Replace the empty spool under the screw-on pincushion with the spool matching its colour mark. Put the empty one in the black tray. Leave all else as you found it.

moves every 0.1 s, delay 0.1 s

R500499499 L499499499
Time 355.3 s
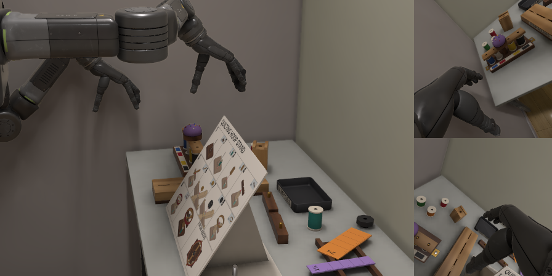C520 R509593600500600500596500528096t515488623i521606624m504606625r487607622l472604602e475545514 L437619647500600500404500471096t515512623i521394624m504394625r487393622l472396602e359625631

B502497499
R499499499 B507489498
B515478496
B523467493
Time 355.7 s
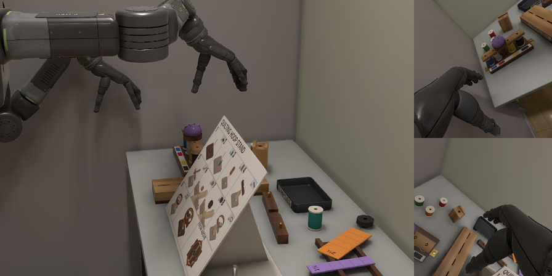C520 R511592598500600499596500528096t515488623i521606624m504606625r487607622l472604602e476545512 L439619645500600499404500472096t515512623i521394624m504394625r487393622l472396602e361625629

B528458491
B532451490
B534448490
B535446489
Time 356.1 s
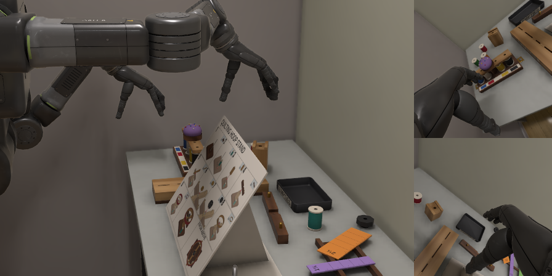C520 R530593579500600500597500525096t515488623i521606624m504606625r487607622l472604602e490545496 L459619628500600500403500474096t515512623i521394624m504394625r487393622l472396602e379625616

B534449490
B532452490
B527459492
B521468493
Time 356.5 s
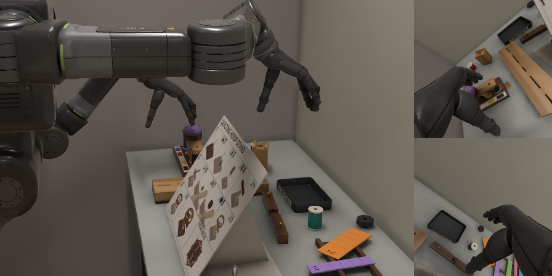C520 R551593558500600500597500523096t515488623i521606624m504606625r487607622l472604602e509545476 L481619609500600500403500477096t515512623i521394624m504394625r487393622l472396602e400625599

B515478496
L497499503 B507489498
hold
hold
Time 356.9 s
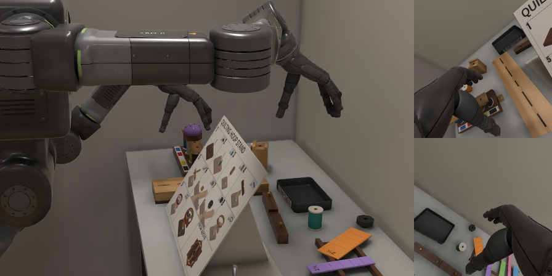C520 R558593549500600500598500522096t515488623i521606624m504606625r487607622l472604602e517545466 L489619601500600500402500478096t515512623i521394624m504394625r487393622l472396602e410625591

hold
hold
hold
hold
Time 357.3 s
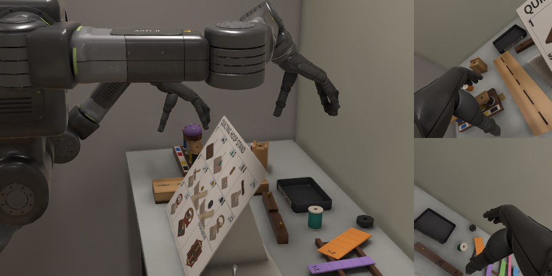C520 R557592550500600500598500522096t515488623i521606624m504606625r487607622l472604602e516545467 L488619602500600500402500478096t515512623i521394624m504394625r487393622l472396602e410625591

hold
hold
hold
hold
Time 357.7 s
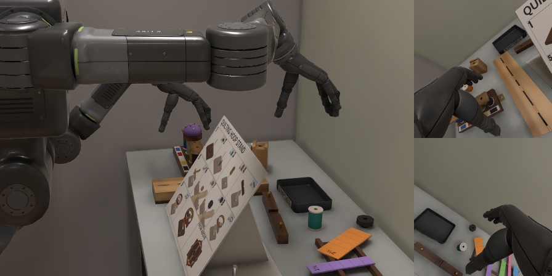C520 R557593550500600500598500522096t515488623i521606624m504606625r487607622l472604602e517545466 L489619602500600500402500478096t515512623i521394624m504394625r487393622l472396602e410625591

Li501500500r500513502l500503502
Li502500500m501500500r501546492l502524507
Li502500500m502500500r502561468l506556494
Lr502548450l507560465
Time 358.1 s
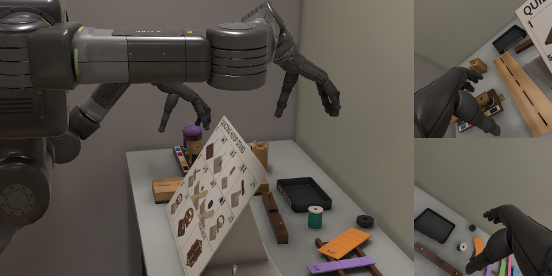C520 R557593550500600500598500522096t515488623i521606624m504606625r487607622l472604602e517545466 L489619602500600500402500478096t515512623i523395624m505394625r488427619l473412609e410625591

Lr502521459l504537454
Ll501508468
Ll500499486
Lt500499500i500503501m500501500r500499494l501499494
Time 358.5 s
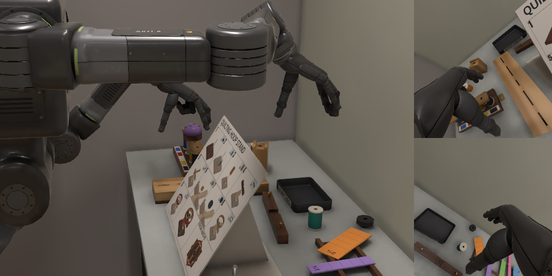C520 R557593550500600500598500522096t515488623i521606624m504606625r487607622l472604602e517545466 L489619602500600500402500478096t515512623i523394624m506394625r490461571l478461564e410625591

L501498507500497500500t500494501i500510501m500507500e500498508
L502497517500492500500t500489501i500514501m500512500e500496518
L503496527500488500500t500485501i501512500m500512500e503495519
L504495533500485500500i501504500m500511500
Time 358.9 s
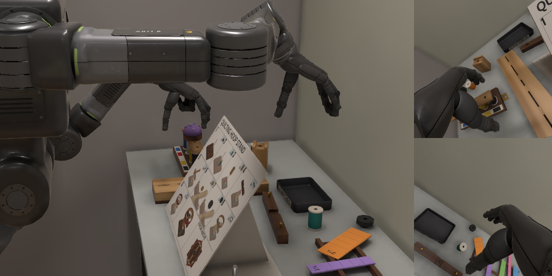C520 R557593550500600500598500522096t515488623i521606624m504606625r487607622l472604602e517545466 L489619607500600500404500471083t515504624i523407626m506403625r490460566l479461559e410624594

L505494536500483500500t500495500i500503500m500505500
L505494537501483500500t500497500m500501500
L505494537501483500500t500491500i500506500m500503500r500500498l500500499
L504495536501483500500t500499500i500500499m500501500r500500499l500500501
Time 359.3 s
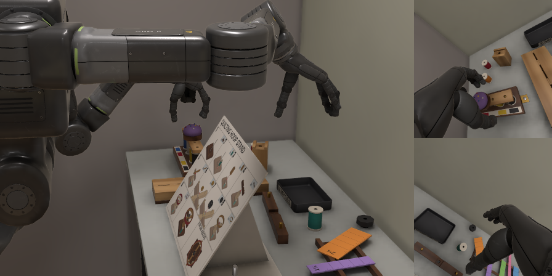C520 R557593550500600500598500522096t515488623i521606624m504606625r487607622l472604602e517545466 L491617622500600500413500450069t515495624i524411626m506410625r490460566l479461559e414622599

L503501531501486500500t500502500i500499500l500500501
L502509523501489500500r500500501
L501515513500493500500
L500517504
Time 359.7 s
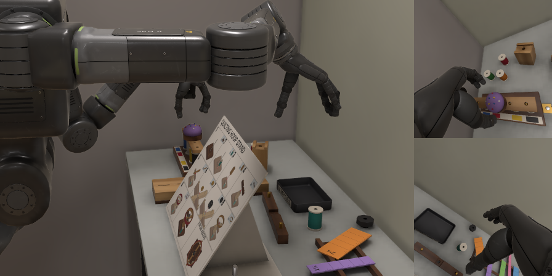C520 R557593550500600500598500522096t515488623i521606624m504606625r487607622l472604602e517545466 L493619634500600500424500435068t515495624i524411625m506411625r490460566l479461560e418621602

L500513500
hold
L499500498
hold
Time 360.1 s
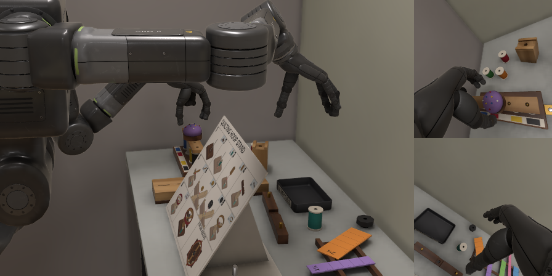C520 R557593550500600500598500522096t515488623i521606624m504606625r487607622l472604602e517545466 L493624635500600499425499434068t515495624i524411626m506411625r490460566l479461560e415622600

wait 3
L499497499
L499497498
hold
hold
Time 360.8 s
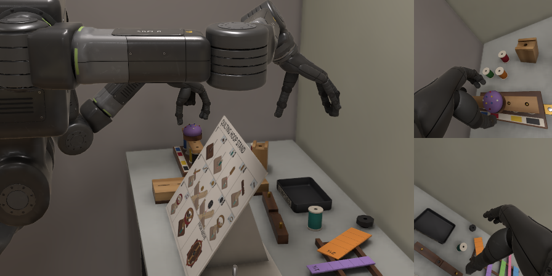C520 R557593550500600500598500522096t515488623i521606624m504606625r487607622l472604602e517545466 L493623634500600500425500434068t515495624i524411626m506411625r490460566l479461560e415622600

hold
L499510500
L499521500
L499526500
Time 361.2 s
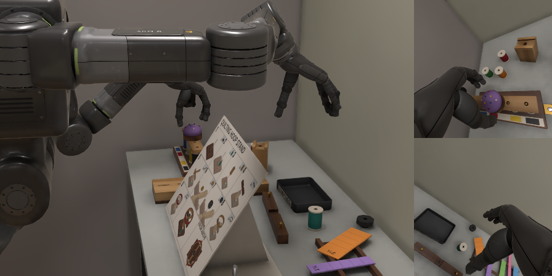C520 R557593550500600500598500522096t515488623i521606624m504606625r487607622l472604602e517545466 L493626634500600499425499434068t515495624i524411626m506411625r490460566l479461560e414622599

L500522500
L500513499
L499504499
hold
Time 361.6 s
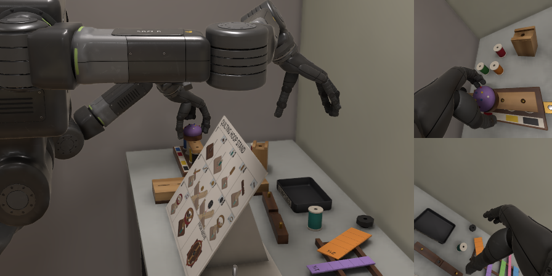C520 R557593550500600500598500522096t515488623i521606624m504606625r487607622l472604602e517545466 L493634635500600499425499434068t515495624i524411626m506411625r490460566l479461560e410623596

hold
hold
L508498506
L516498512501500500500
L521498507501503499500
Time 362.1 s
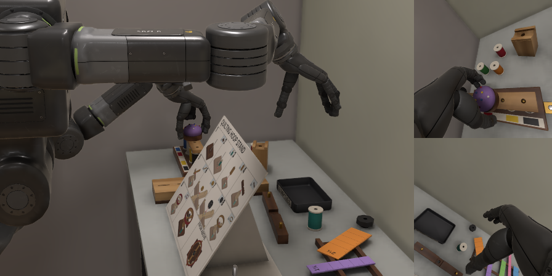C520 R557593550500600500598500522096t515488623i521606624m504606625r487607622l472604602e517545466 L493634635500600500425499434068t515495624i524411626m506411625r490460566l479461560e411623596

L520499498501506499500
L521498497501507499500t501490501
L523499503500507500500t499486501
L520499512500507500500t496484501
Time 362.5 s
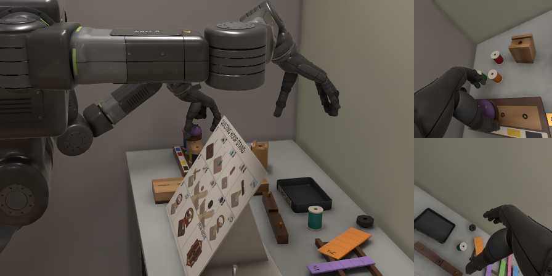C520 R557592550500600500598500522096t515488623i521606624m504606625r487607622l472604602e517545466 L501634636500600500421500439079t518505624i524411626m506411625r490460566l479461560e417622599

L515499519501507499500t493483500
L503499523501508499500t490485500
L491500521500508500500t488492499
L481501513500508500500t487499499
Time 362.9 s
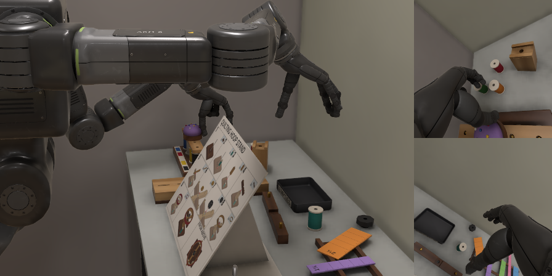C520 R558593550500600500598500521096t515488623i521606624m504606625r487607622l472604602e517545466 L508633641500600500415500447061t522487624i524411626m506411625r490460566l479461560e421620605

L476502503500508500500t488506500
L477502492500508500500t493512500
L482501484500508499500t498515501
L489501478500508499500t503516501
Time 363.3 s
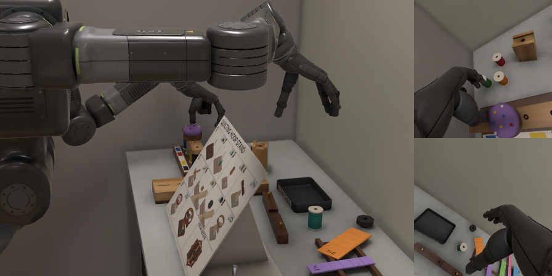C520 R557593550500600500598500522096t515488623i521606624m504606625r487607622l472604602e517545467 L500634645500600500410500455055t506481623i524411626m506411625r490460566l479461560e414619608

L495500475500508500500t507515501
L504500474500508500500t511510501
L511500477500507500500t515503501
L518500482499507500500t518497502
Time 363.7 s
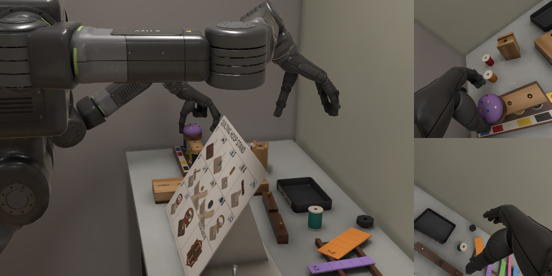C520 R557592550500600500598500522096t515488623i521606624m504606625r487607622l472604602e517545466 L498634637500600501406500466076t501503622i524411626m506411625r490460566l479461560e409620607

L523500489499507499500t518491502
L526500500500507499500t510486501
L524500510500507499500t501486500
L515499518500507499500t498489500
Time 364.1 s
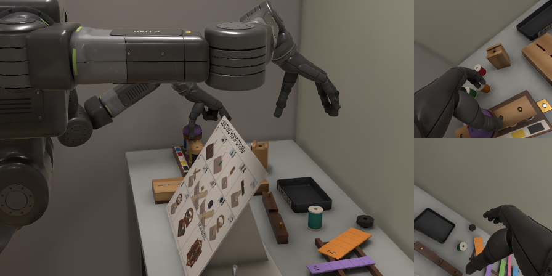C520 R557592549500600500598500521096t515488623i521606624m504606625r487607622l472604602e516545466 L506634632500600500403500476076t525502624i524411626m506411625r490460566l479461560e415619608

L503498523500507500500t493492501
L489499522501507500500t491497501
L478500518501508500500t488502501
L471503506500509500500t489508500
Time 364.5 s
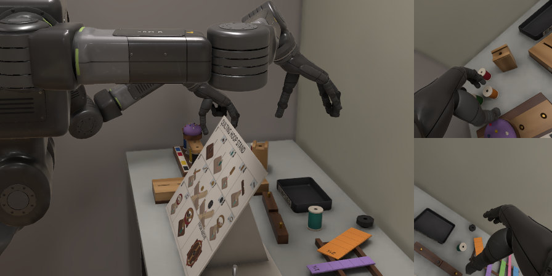C520 R558593550500600500598500521096t515488623i521606624m504606625r487607622l472604602e517545466 L509633640500600500401500485058t526485624i524411626m506411625r490460566l479461560e418615614

L469504495499508500500t491515500
L473503483500508500500t497519500
L481501474500508500500t502518500
L493500469500508499500t506511500e491506489
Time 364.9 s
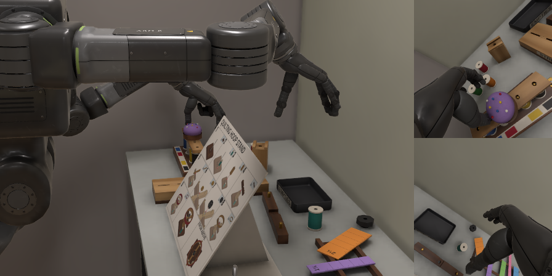C520 R557593551500600500598500522096t515488623i521606624m504606625r487607622l472604602e517545466 L499634641500600500400500495064t508491624i524411626m506411625r490460566l479461560e408615616

L503500469500507500500t507505500
L513499475500507500500t506500500
L521498482500507500500t505497500
L525499493500507500500t502495500
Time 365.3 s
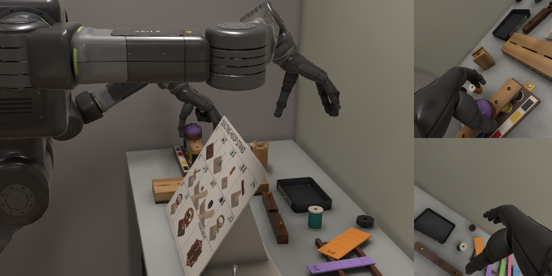C520 R557592550500600500598500522096t515488623i521606624m504606625r487607622l472604602e517545466 L499634629500600501400500506077t515503624i524411626m506411625r490460566l479461560e408617613

L526498503500507500500t499494501
L521498514500507500500t495493501
L513499523500507499500t491493501
L499500527500508499500
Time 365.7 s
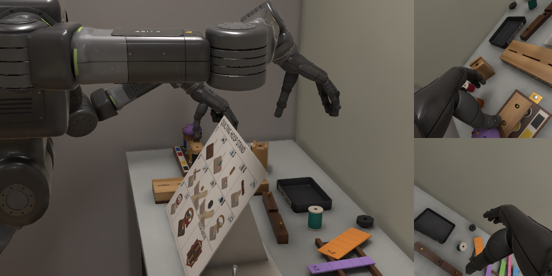C520 R557593550500600500598500522096t515488623i521606624m504606625r487607622l472604602e517545466 L509634628500600500401500516070t524496624i524411626m506411625r490460566l479461560e417614616

L486501526500508500500t488501499
L475502519500508500500t490506499
L469503508500508500500t494511499
L470502495500508500500t500513499e476503498
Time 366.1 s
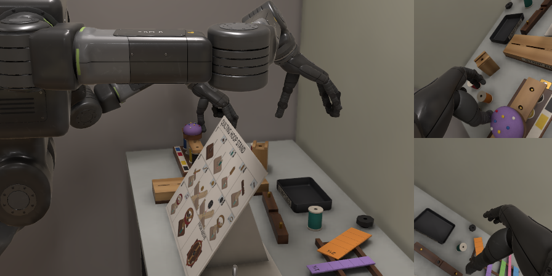C520 R558593550500600500598500522096t515488623i521606624m504606625r487607622l472604602e517545466 L507633638500600500403500526059t510485624i524411626m506411625r490460566l479461560e416611622

L474500485500507500500t504511499
L482499476500507500500t506507500
L489498473500507500500t508503501
L490499479t507499501
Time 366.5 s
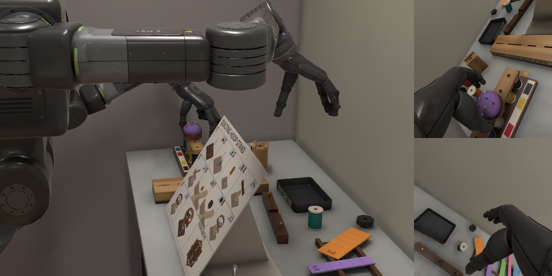C520 R557592550500600500598500522096t515488623i521606624m504606625r487607622l472604602e517545466 L496634633500600501407500536074t509500623i524411626m506411625r490460566l479461560e407612620

L487499491t506496501
L491499510t502495501
L497499523t500496500
L501498520t499497500
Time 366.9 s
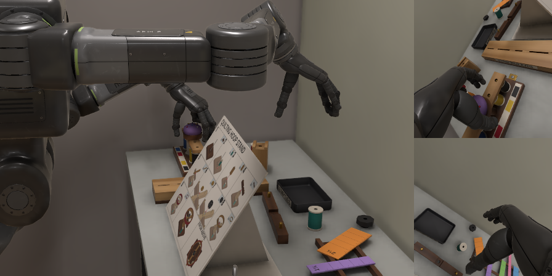C520 R557593550500600500598500522096t515488623i521606624m504606625r487607622l472604602e517545466 L492634629500600501408500540072t516498624i524411626m506411625r490460566l479461560e403612619

hold
hold
hold
hold
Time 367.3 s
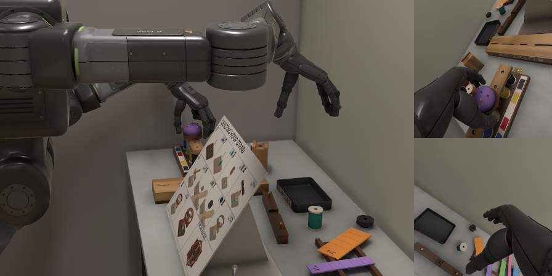C520 R557593550500600500598500522096t515488623i521606624m504606625r487607622l472604602e517545466 L493634635500600500408500539069t515496624i524411626m506411625r490460566l479461560e404611622

L499499500t500494500i500505500m500506500
L498498500t500488500i500511500m500511500
L498497500500499500500t500488500i500511500m500512500
Lt500498500i500501500m500501500
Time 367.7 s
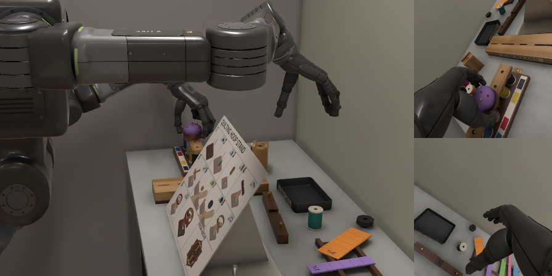C520 R557593550500600500598500522096t515488623i521606624m504606625r487607622l472604602e517545466 L492634635500600500408500539058t515490624i524417626m506417625r490460566l479461560e404611622

L499498499500498500500t500494499i500502499m500503499r500500499l500500498
L499498499500494500500t501487498i499506499m500507498r500500497
L499499499500477500500t501479496i499511498m500512497l501500497e495512481
L499499499500458500500i499509499r500500497
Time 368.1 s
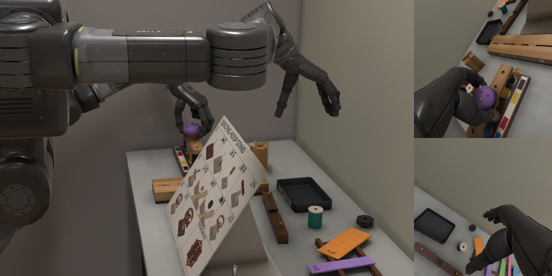C520 R557593550500600500598500522096t515488623i521606624m504606625r487607622l472604602e517545466 L492633635500600500407500536046t515483624i524421625m506420625r490460565l478461559e403611621

L499498498500448500500t502480497i499511499m500513498r500500497l501499497e500523457
L499498498501445500500r500500497
L499499498501445500500t502481496m500513497r500500497l500500498
L499499498500445500500r500500497l500500498
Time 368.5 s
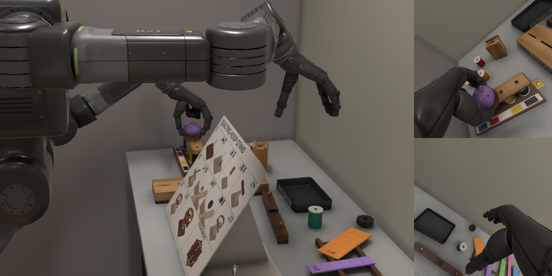C520 R557592550500600500598500522096t515488623i521606624m504606625r487607622l472604602e517545466 L492633635500600500404500471045t515481624i524422625m506421626r490460561l479460555e404620605

L499499498500445500500e528509472
L500499498500445501500r500499498l500499498e528502492
L500499498501446501500e532498500
L499499498501445501500e542497491
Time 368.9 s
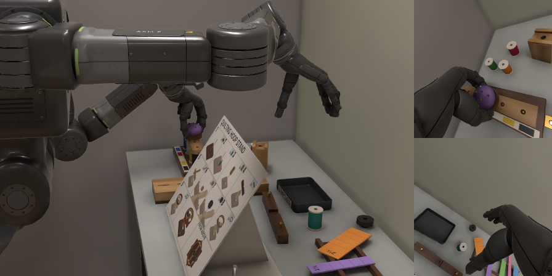C520 R558593550500600500598500522096t515488623i521606624m504606625r487607622l472604602e517545467 L492633635501600500453500412044t515481624i524422625m506421625r490460558l479460553e414624594

L499499498500444500500t502481496r500499499l500499499
L500498499500448500500e555493464
L500497498500467501500e540493467
L499496498500487501500t502480496r499499499
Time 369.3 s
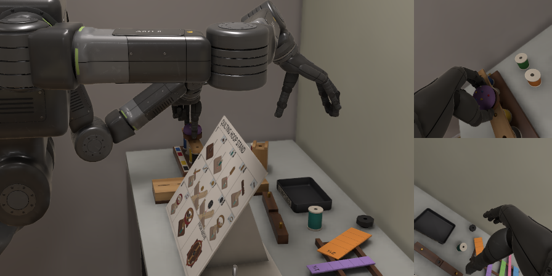C520 R557593550500600500598500522096t515488623i521606624m504606625r487607622l472604602e517545466 L493633635501600500528500404045t515482624i524423625m506421625r490459557l478459552e434622586

L499496498e506499493
Le503500496
hold
hold
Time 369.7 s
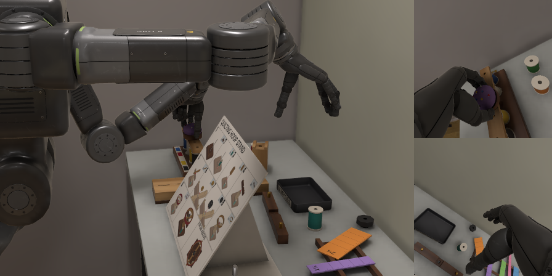C520 R557593550500600500598500522096t515488623i521606624m504606625r487607622l472604602e517545466 L493633634500600500539500408044t516481624i524422626m506421625r490458556l478458551e439621581

hold
L499497499500502500500t500490499i499506500m500507499
L499498499t501500500i500501500m500501500
L499499500500502500500t500501500i500499500m500499500
L500499500500503500500t500501500i500499500m500498500
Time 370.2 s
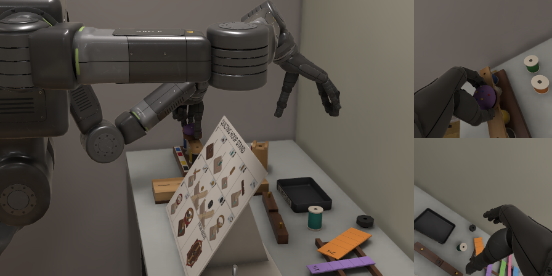C520 R557593550500600500598500522096t515488623i521606624m504606625r487607622l472604602e517545466 L492633634500600500538500408046t517482624i524421626m507420626r490458556l478458551e439621581

L500499500500508500500t499502500i500498500m500498500
L500499500500516500500t499502500i500497500m500498500
L499500500500531500500t499507500i500495500m500496500r500501503l500501502
L499499500500545500500t499506500i500497500m500498500l501503503e458508519
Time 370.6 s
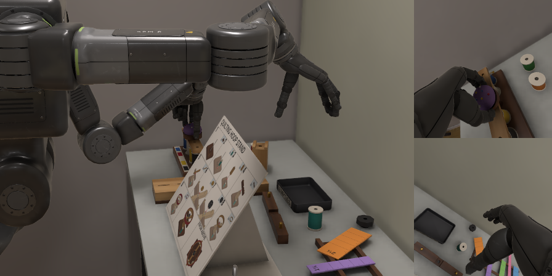C520 R557593550500600500598500522096t515488623i521606624m504606625r487607622l472604602e517545466 L493633634500600500527500404051t517484624i524419626m507418626r490458556l478458551e436622582

L499498501501552499500r501503504l501502505e447504538
L499498500500554499500r500501506e445498546
L499499499500554500500i500501500r500500505
L499499499500553500500t499500500l500500502
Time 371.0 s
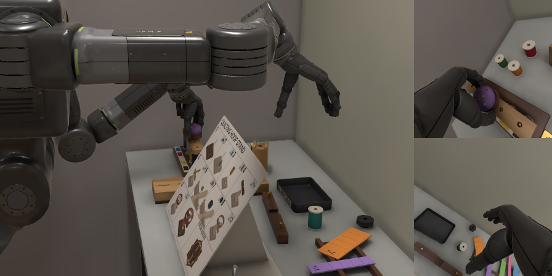C520 R557593550500600500598500522096t515488623i521606624m504606625r487607622l472604602e517545466 L493633635500600500461500408059t516490624i524416626m507416626r490461562l479461556e416624594

L500499499500553499500r500500502
L500498499499554499500r500500502l500500502
L499498500499554500500
L499498501499553500500
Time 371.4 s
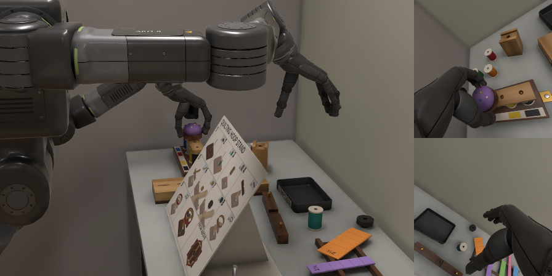C520 R557593550500600500598500522096t515488623i521606624m504606625r487607622l472604602e517545466 L493634634499600501408500461059t515490624i524416626m507416626r490460565l478461558e401617611

L500498500499553499500e499472540
L500498500499549499500
L500497500500532499500
L500497500500513499500
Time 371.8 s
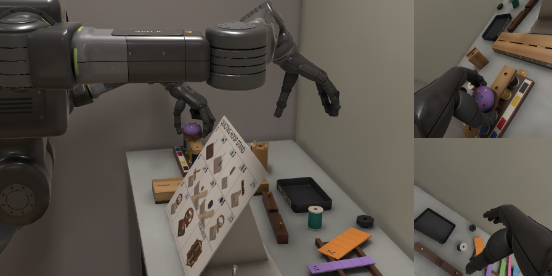C520 R557593550500600500598500522096t515488623i521606624m504606625r487607622l472604602e517545466 L492634635500600500405499533059t515490624i524416626m507416626r490460566l478461559e399606627

hold
hold
hold
L499499500500499500500t500495500i500504500m500506500
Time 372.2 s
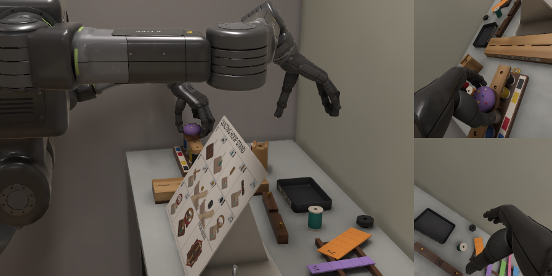C520 R557593550500600500598500522096t515488623i521606624m504606625r487607622l472604602e517545466 L493633635501600501410500543059t515490624i524416626m507416626r490460566l478461559e400604629

L498499501i500509500
L498499500500498500500i500504500m500506500
L499499499500493500500t500496500m500502500
L499499499500475501500t500496500m500501499
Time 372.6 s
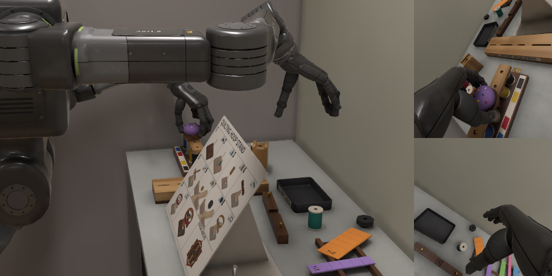C520 R557593550500600500598500522096t515488623i521606624m504606625r487607622l472604602e517545466 L492633635501600500409500542050t515486624i524421626m507420626r490460566l478461559e399604629

L498499499500457500500t500496500e490520472
L498499498500448500500i499504499m499505499r500500499
L499498497500444500500t502489498i499509498m499508498r500500497l501500498e508530456
L500498497501444500500t503481496i499513498m500512497
